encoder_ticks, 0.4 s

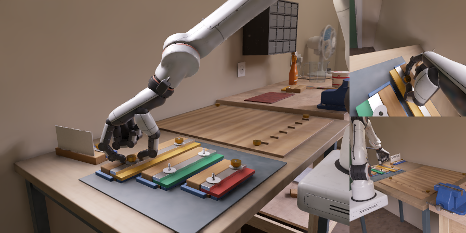R joints -45 14 111 -33 24 31, 524 427 33, -1 0 -100, 87 50 -1, 11, tips 15 43 154, 35 88 156, 9 63 99, -14 59 88, -31 58 79. Torso joints 435. Camera -37 858 317, 67 -71 -24, -73 -68 -4
1536,2202,3311,1673,2324,2403,11,15,43,154,35,88,156,9,63,99,-14,59,88,-31,58,79,435

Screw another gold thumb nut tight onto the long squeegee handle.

1536,2202,3311,1672,2325,2404,0,14,57,153,36,74,154,9,64,98,-14,59,88,-30,58,79,435
